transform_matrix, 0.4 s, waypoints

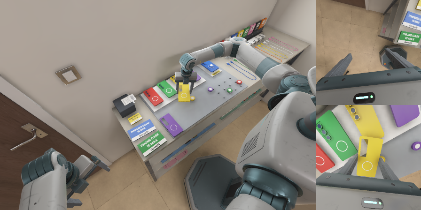R 550 -237 68, -1 0 -100, -85 -53 0, 77. L 541 482 252, 0 0 -100, 0 -100 0, 128. Base. Camera 270 375 866, 38 -43 -82, -81 -59 -6
right matrix: 0.532 -0.847 -0.006 0.550 -0.847 -0.532 0.002 -0.237 -0.005 0.004 -1.000 0.068; gripper: 0.077
left matrix: 1.000 0.000 -0.001 0.541 0.000 -1.000 -0.002 0.482 -0.001 0.002 -1.000 0.252; gripper: 0.128
base: 0.000 0.000 0.000

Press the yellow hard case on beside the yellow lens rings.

right matrix: 0.912 -0.411 0.000 0.630 -0.411 -0.912 0.002 -0.319 -0.001 -0.001 -1.000 0.070; gripper: 0.067
left matrix: 1.000 0.000 -0.002 0.541 0.000 -1.000 -0.001 0.481 -0.002 0.001 -1.000 0.253
